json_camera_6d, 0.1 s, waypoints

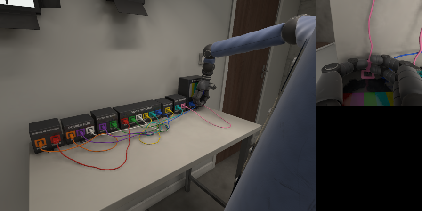R 292 -7 1191, -13 93 33, -78 11 -61, 3, tips 0 -14 158, 15 11 158, -15 12 160. Base. Camera 423, 0 -95 -33
{"arm": {"position": [0.292, -0.007, 1.191], "rotation": [0.607, 0.341, -0.718, -0.784, 0.106, -0.612], "gripper": 0.003, "thumb": [0.000, -0.014, 0.158], "index": [0.015, 0.011, 0.158], "middle": [-0.015, 0.012, 0.160]}, "base": [0.000, 0.000, 0.000]}

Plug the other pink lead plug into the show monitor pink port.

{"arm": {"position": [0.289, -0.008, 1.193], "rotation": [0.606, 0.343, -0.718, -0.784, 0.108, -0.611], "gripper": 0.000, "thumb": [0.000, 0.007, 0.143], "index": [0.015, -0.004, 0.149], "middle": [-0.015, -0.008, 0.148]}, "base": [0.000, 0.000, 0.001]}
